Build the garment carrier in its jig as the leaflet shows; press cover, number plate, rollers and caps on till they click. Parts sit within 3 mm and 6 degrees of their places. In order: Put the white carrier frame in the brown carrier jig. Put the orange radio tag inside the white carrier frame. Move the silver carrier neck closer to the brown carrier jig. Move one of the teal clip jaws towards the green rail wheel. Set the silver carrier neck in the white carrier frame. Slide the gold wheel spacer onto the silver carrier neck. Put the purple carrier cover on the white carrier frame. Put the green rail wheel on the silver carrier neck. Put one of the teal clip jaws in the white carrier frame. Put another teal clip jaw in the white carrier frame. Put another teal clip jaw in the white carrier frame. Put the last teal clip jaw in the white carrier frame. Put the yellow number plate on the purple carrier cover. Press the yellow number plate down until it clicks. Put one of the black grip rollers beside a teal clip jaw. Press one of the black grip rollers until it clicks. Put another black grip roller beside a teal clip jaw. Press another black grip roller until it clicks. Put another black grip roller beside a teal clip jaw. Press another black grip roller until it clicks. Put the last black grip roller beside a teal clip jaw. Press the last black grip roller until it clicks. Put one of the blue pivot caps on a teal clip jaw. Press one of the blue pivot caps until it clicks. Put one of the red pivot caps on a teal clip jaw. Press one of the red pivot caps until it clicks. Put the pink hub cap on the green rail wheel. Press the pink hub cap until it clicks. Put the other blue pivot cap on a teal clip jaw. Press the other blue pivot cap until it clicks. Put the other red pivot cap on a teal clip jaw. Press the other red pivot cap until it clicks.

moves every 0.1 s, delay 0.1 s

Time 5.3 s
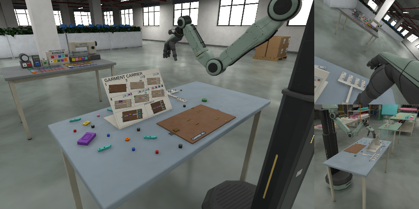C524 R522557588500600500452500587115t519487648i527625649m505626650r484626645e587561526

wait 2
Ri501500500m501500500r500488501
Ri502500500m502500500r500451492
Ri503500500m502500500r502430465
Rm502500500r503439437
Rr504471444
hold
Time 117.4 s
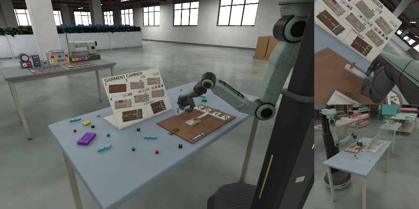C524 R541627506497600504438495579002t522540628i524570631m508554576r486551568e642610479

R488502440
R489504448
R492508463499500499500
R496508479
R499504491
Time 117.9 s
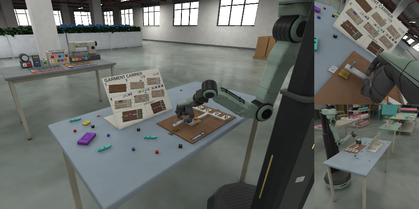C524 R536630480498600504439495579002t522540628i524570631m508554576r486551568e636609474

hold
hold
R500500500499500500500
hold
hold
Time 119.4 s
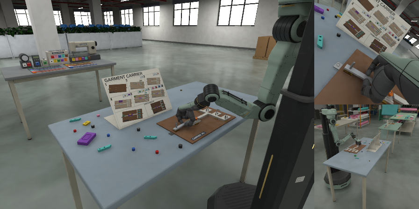C524 R537634478494600502438495579002t522540628i524570631m508554576r486551568e640609475

R500504500
R500503500
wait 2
Rt501506498i501494497r500501500
R500501500t500502499i500498499r500501500
Rt500499500i500501500r500499500
Rr500499500
Rt500499500i500501500
Rt500499500i500501500
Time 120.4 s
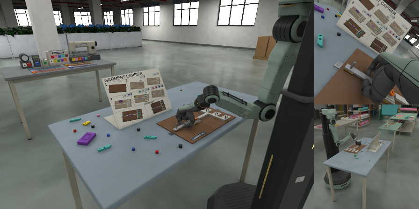C524 R536635478494600502438495579005t522539628i524571631m508554576r486550567e641609475

Rt500496500i499504500
R500498501t500492502i499509500m500499504r500499504
R501488506t500494500i499507499m500500507r500499506
R502479514t500498500m500500507r500500508
R503481533t500502499i500500499m500500507r500499507
R505488552500499499500i500499500m500499506r500499506
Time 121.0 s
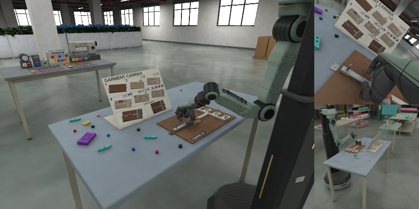C524 R537631482494600502438495579015t522532629i523579630m508553582r486549573e640609475

R506494562m500499505
R506497563
R507499563501500500500r500500501
R507500563m500500501
R506500563502500500500
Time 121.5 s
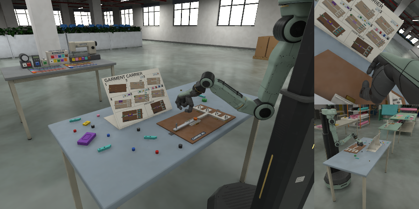C524 R540627514495600501437497578012t522534628i523579630m508552589r487548579e641610480

R506500563502499500500
R506500563
R506500563501500500500
R506500563
R505500564501500500500
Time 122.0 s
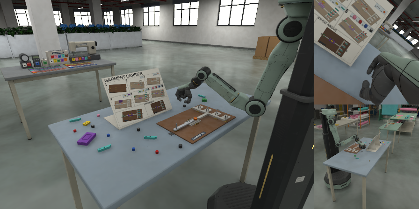C524 R544627549496600501436496577012t522534628i523579630m508552589r486548580e635608488

R505500563
R506500563502499500500
R506500563
R506500563
R505499563501500500500
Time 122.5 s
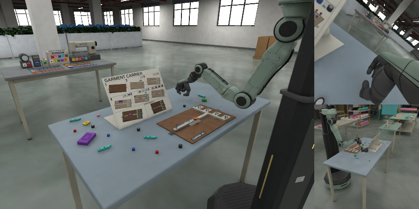C524 R547627584496600502435496576012t522534628i523579630m508552589r486548580e627603505

R505500563
R505500563501500500500
R506500562501499500500
R505501558
R504504553
